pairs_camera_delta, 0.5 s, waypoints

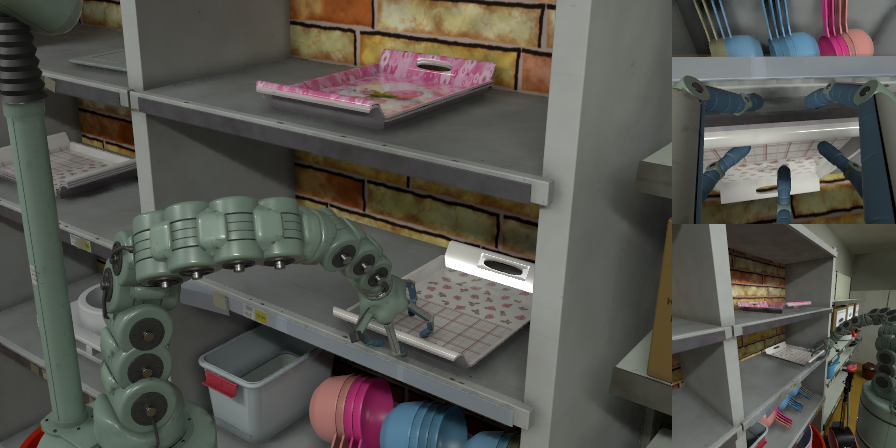R 125 208 1666, 27 51 82, -8 -84 54, 74, tips 0 -44 191, 42 -14 192, 25 35 192, -25 35 192, -41 -13 192. Camera 2009, -1 -93 -37

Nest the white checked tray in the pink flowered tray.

position x=+3 y=+9 z=+11 rotation rx=+0.0 ry=+0.1 rz=-0.1 grip=-19 thumb thumb_x=+0 thumb_y=+10 thumb_z=+0 index index_x=-11 index_y=+4 index_z=+0 middle middle_x=-6 middle_y=-9 middle_z=+0 ring ring_x=+6 ring_y=-9 ring_z=+0 little little_x=+10 little_y=+4 little_z=+0
